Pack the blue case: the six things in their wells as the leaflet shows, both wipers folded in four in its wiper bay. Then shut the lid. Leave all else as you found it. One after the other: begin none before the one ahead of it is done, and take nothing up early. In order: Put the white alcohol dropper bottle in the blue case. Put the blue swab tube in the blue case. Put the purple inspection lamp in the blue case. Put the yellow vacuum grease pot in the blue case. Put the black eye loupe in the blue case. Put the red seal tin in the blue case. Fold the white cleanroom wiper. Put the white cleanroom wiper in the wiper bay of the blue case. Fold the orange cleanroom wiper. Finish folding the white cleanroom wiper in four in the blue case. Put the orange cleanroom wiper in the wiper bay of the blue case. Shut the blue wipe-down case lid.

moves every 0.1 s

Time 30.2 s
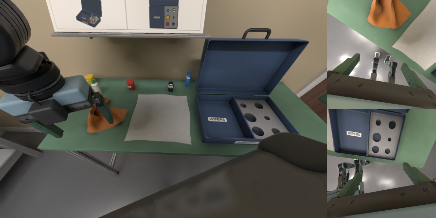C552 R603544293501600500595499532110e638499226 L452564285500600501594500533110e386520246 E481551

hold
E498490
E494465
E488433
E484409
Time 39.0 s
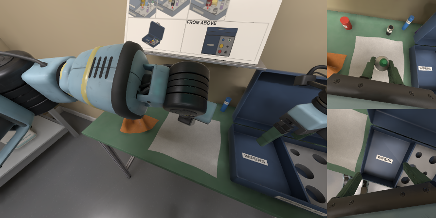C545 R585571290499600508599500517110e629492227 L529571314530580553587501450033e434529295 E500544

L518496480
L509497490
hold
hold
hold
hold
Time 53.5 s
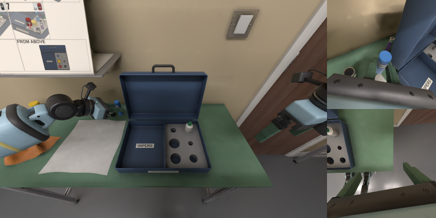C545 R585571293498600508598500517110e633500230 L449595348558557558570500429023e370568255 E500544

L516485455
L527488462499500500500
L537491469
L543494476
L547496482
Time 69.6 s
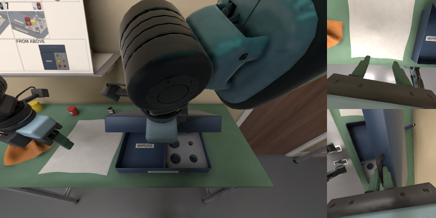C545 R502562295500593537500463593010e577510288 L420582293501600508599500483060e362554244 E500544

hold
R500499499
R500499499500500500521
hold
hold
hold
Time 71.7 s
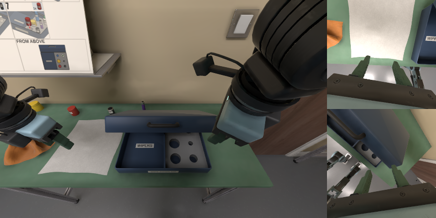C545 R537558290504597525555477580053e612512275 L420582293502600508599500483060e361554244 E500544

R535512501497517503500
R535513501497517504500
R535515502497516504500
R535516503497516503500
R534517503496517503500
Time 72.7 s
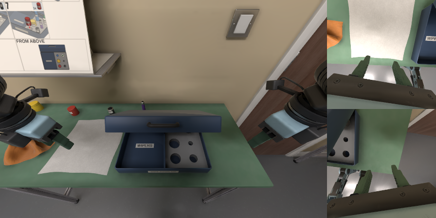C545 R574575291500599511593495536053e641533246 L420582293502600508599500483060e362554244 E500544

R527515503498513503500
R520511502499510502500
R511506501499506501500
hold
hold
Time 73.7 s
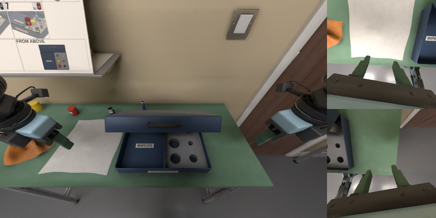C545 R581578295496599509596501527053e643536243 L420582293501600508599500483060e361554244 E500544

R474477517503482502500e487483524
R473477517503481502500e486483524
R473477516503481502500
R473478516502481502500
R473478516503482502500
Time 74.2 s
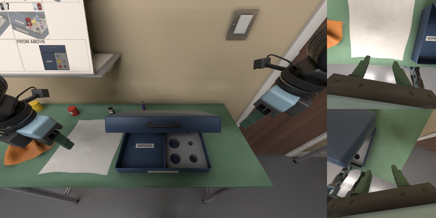C545 R568566303490599511582502557053e635528256 L420583293501600508599500483060e362554244 E500544

R472478516503482503500
R472479515503482503500
R471481515503481502500
R470481515503481502500e478489521
R469482514502482503500e478489519
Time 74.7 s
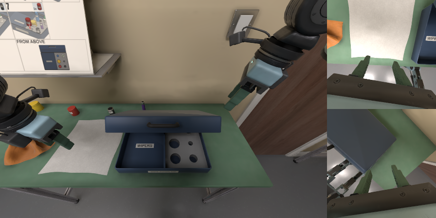C545 R551554313481598510554502584053e624523268 L420583293501600508599500483060e362554244 E500544

R470483513502482503500
R474485511503484502500
R478488510503487501500
R488494506501493501500
hold
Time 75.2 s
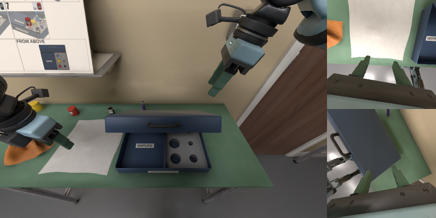C545 R538546318476597508530500595053e614519276 L420582293501600508599500483060e362554244 E500544

hold
R500500499
B500500501
B504503510
B511507526
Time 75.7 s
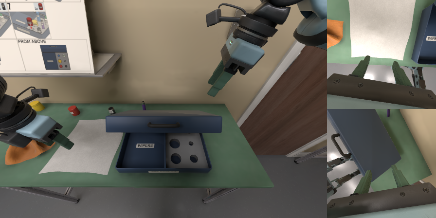C545 R538546318475596508531500595053e613520277 L420582293501600509599500483060e361554245 E500544

B518511543
R498501503 L498501502499500500500 B523515555
B526517562
B525517561
L500500500 B522515556
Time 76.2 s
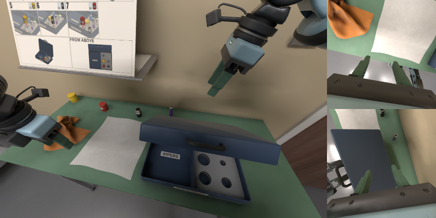C545 R538546318475597508531500595053e614519276 L420582293501600508599500483060e362554244 E500544

B518512544
B511507528
hold
hold
hold
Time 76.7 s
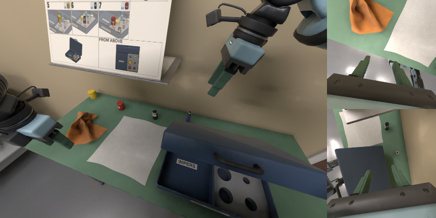C545 R538546318475597508531500595053e614519277 L420582293501600508599500483060e362554245 E500544

hold
hold
hold
hold
R500502500
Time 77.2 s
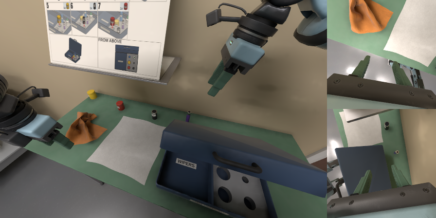C545 R538546318475597508531500595053e614519277 L420582293501600508599500483060e362554245 E500544

R499511505
R498522511
R498533515
R497539518
R497542519e497517507
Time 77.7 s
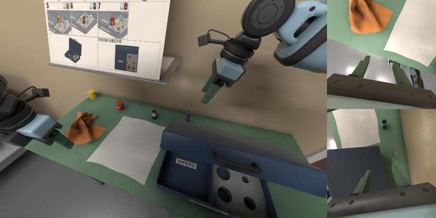C545 R537560324475597508531500595053e613526279 L420582293501600508599500483060e362554245 E500544

R497541519e497516506
R498541520e494517508
R498540521
R499539523
R499537523
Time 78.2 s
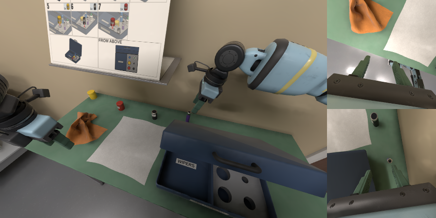C545 R536583336475597507530501595053e609537284 L420583293501600508599500483060e362554245 E500544

R499527518
R500518512
R500509506501501500500
R500503502
R500500500
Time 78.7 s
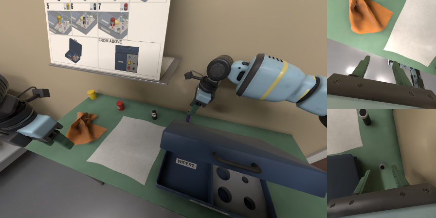C545 R536592342475597508531500595053e606541286 L420583293501600508599500483060e362554245 E500544

hold
R500500500500501500500
R500502500500506500500
R500504500500512500500
R500505500500515500500e503497498
R500507500500516500500e503497498
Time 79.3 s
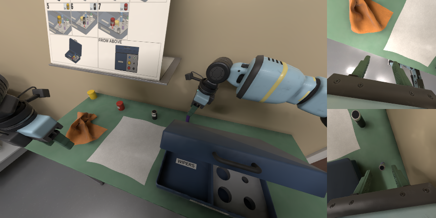C545 R536593342477597512545500589053e607541286 L420583293501600508599500483060e362554245 E500544

R500509500499516500500e500499500
R499512501499515500500e500503500
R498515501500511500500
R498518501500506500500
R497518502500503500500
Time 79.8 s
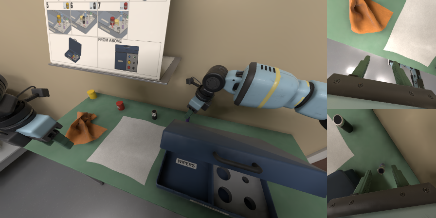C545 R535600342480597517565500576053e606543286 L420582293501600508599500483060e362554245 E500544

R497518503
R497517502
R498515501
R499509501
hold
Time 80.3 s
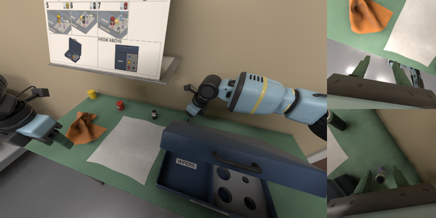C545 R534608343480597517565500576053e605547287 L420582293501600508599500483060e362554245 E500544

R500500500
R500500500500500500460
R500500500500500500460
R500500500500500500465
hold
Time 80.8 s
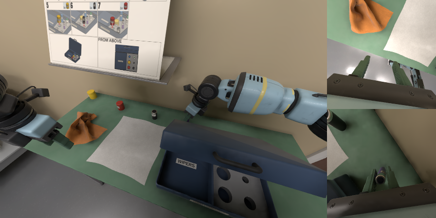C545 R534608343480597517565500576018e605547287 L420582293501600508599500483060e362554245 E500544

hold
hold
R500500500500500500493
R500500500500500500504
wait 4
R506496496 L511496500501503501476e505497511
R511491492500501500500 L523491500501507502500e510496524
R513489491500502500500 L536486500502511503500e518490537
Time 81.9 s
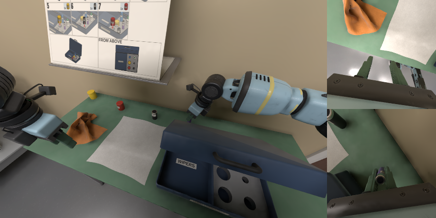C545 R537606341481597517566500575017e607546285 L427580293500600509597502476039e364553250 E500544

R514489490500502500500 L545482500502513503500e525482545
R522481486500505500500 L548480501503514504500e529473546
R532473480499508500500 L549480501503515504500e533466543
R537469477499510500500 L549480500502515504500e536461538
R537469476500510500500 L549480500502515504500
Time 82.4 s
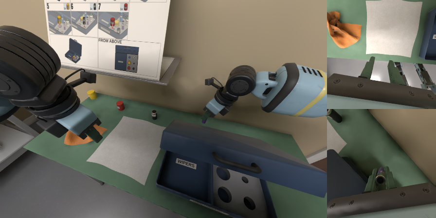C545 R552593331483597520576500565017e621541276 L454569293495599515586512450036e381538274 E500544

R536471475500510500500 L548481500503515504500e540454525
R536471475499510500500e527488467 L549481501503515503500e540444515
R536469473499510500500 L549479501503515503500e545457515
R536470472500510499500 L549479501503515504500e549473517
R535472472500510499500 L549481501503515504500e550480515
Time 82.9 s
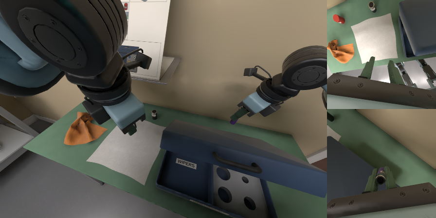C545 R572577316487596523587500549017e636535256 L481558293492597522567522429036e406515285 E500544

R534473472499510500500 L549481501503515503500e550483511
R534471471499510500500 L549479501503515503500e550484507
R535472471499510500500 L548480501503515504500e550485503
R534473471500510499500 L545482501503514503500e545487500
R532474472500509499500 L539485501502512502500e538489497
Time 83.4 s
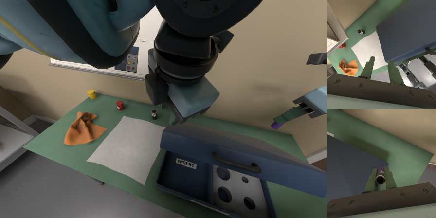C545 R591562300492596525595500532017e645535236 L507547294492595529544529415036e433507288 E500544

R525479477499507500500 L526490501502508502500e526493497
R517485484499505500500 L514494500501504501500
R509492493 L506497501
hold
hold
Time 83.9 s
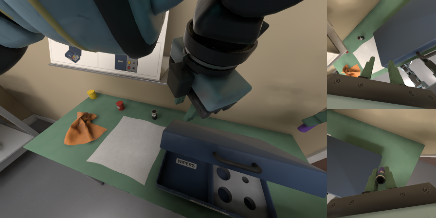C545 R597556294493597525597500526017e647537228 L513545294493595530538531413036e442505287 E500544

hold
hold
hold
L500500499
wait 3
B499501496
B496504486
B493508471
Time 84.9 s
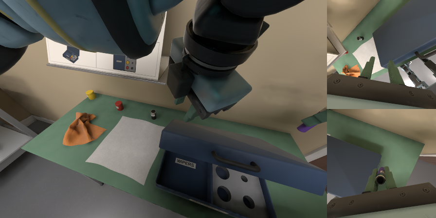C545 R597557294493597524597500526017e646536228 L513545294493595530538531413036e441505287 E500544

L499499498 B489512456
B486515444
B485518435
B484519431
B484519430
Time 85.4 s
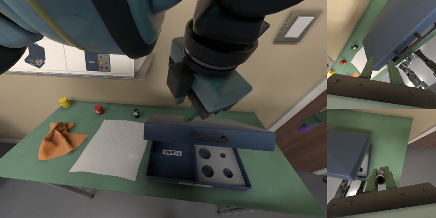C545 R597557294493597525597500526017e647537228 L513545294493595530538531413036e441505287 E500544

L499500500 B484518433
B485517439
B488514449
R500500501 B491511460
B494507475
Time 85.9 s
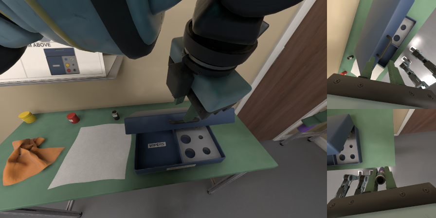C545 R597556294493597525597500526017e647537229 L513545294493595530538531413036e442505288 E500544

B498502490
hold
hold
hold
hold
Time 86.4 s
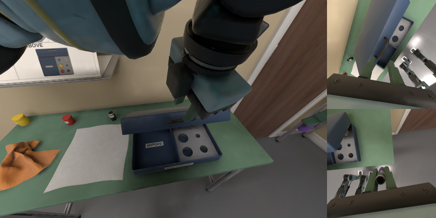C545 R597556294493597525597500526017e647536228 L513545294493595530538531413036e441505287 E500544

L502507501501506502500
L505514504502512503500
L506519506503513504500
L505521507503512504500
L503522507502508502500
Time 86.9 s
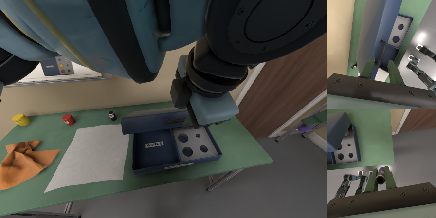C545 R597556294493597525597500526017e647536228 L515553296493593535520536409036e443509289 E500544

L501521507501505501500
L500518507
L499515506
L499509504
hold
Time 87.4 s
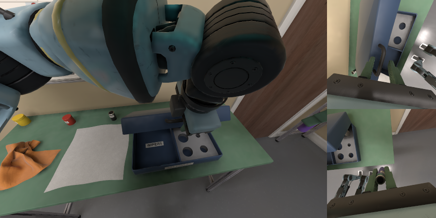C545 R597556294493597525597500526017e647536228 L516562299494593536515537408036e442514291 E500544

L500500500
L500500500500500500464
hold
hold
hold
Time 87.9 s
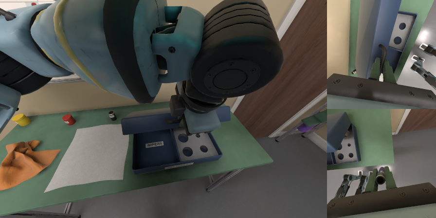C545 R597556294493597525597500526017e647536228 L516562299494593536516537408010e442514291 E500544

hold
hold
L498491511499500500500
L497482524e494492497
L495477535499500499500
L495478540499500499500
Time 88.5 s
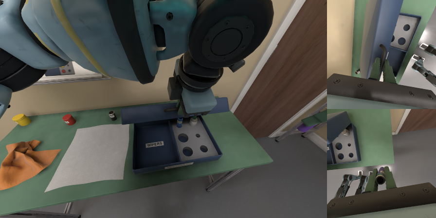C545 R597556294493597525597500526017e647537229 L514555308494594534515535408010e440512291 E500544

L494480544
L494482545500500500500
L494486546499500500500
L494490547499500499500e507500500
L494494548e510501500
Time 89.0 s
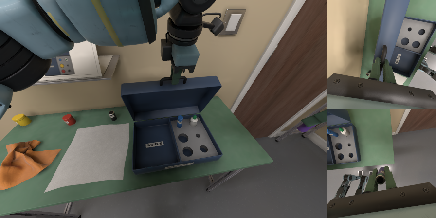C545 R597556294493597525597500526017e647537228 L510546331495595530515531406010e442512291 E500544

L494497549500499499500e514504500
L494501549
L494504546500499500500
L496505538500499500500
L497505528
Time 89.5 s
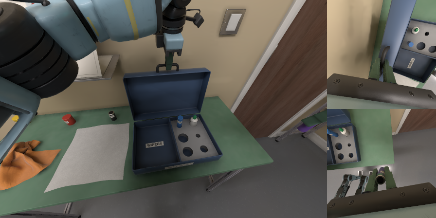C545 R597556294493597525597500526017e647536228 L506546355495596528515528405010e453516291 E500544

L499502516501499500500
hold
hold
hold
L500500500500500500500
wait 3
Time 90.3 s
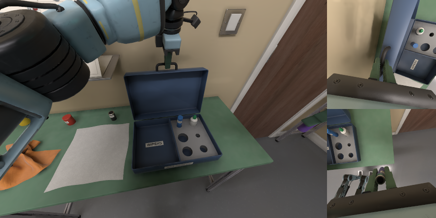C545 R597556294493597525597500526017e647536228 L505547359495596528515528405010e456517291 E500544

R490506505 L500500500500500500521
R482512509500501500500
R486509506 L500500500500499500500
L500500500501498500500e499494498
Le498492497
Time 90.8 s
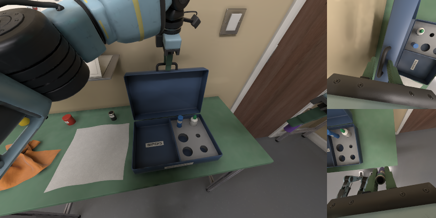C545 R592560296494597525597500525017e646536232 L506547359495596528516529406031e456516290 E500544

R493504503 L500496499
R476515512500501500500 L500490500
R463524518500502500500 L500485500
R459526519500502500500 L500483499
R462524516500502500500e484494536 L499486493500498499500
